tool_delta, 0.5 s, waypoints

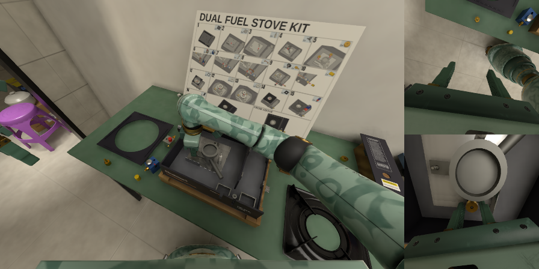R -30 469 318, -1 100 0, -12 0 -99, 32. L -434 290 182, 0 100 0, 94 0 -34, 70. Base. Head 0 50. Camera 545, 0 76 64, 100 0 0

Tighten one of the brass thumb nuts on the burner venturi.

R500500501500500500485 L500500500 B500500500
